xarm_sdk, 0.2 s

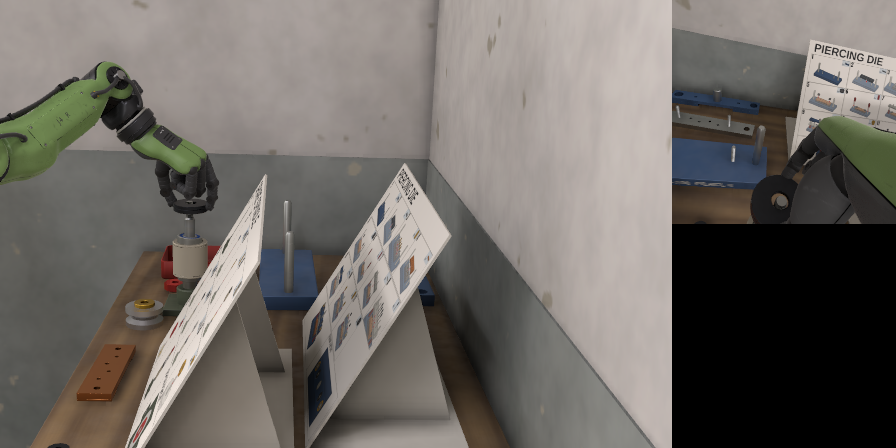R 478 -381 183, 32 11 -94, 32 -95 0, 32, tips 15 14 124, 15 78 126, 6 45 63, -10 43 56. Base. Camera -558 -1368 518, 80 54 -25, 57 -82 3
arm.set_servo_cartesian([478.2, -380.6, 183.3, -180.0, -20.0, 18.7])
arm.set_gripper_position(285)
arm.move_thumb(15.0, 14.4, 124.3)
arm.move_index(15.3, 78.1, 125.6)
arm.move_middle(6.4, 45.0, 62.7)
arm.move_ring(-9.8, 42.6, 56.1)
base.move(0.0, 0.0, 0.0)

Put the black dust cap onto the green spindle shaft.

arm.set_servo_cartesian([478.1, -380.5, 156.1, -180.0, -20.0, 21.7])
arm.set_gripper_position(151)
arm.move_thumb(15.7, 30.2, 122.2)
arm.move_index(16.0, 62.6, 123.4)
arm.move_ring(-9.8, 42.6, 56.0)
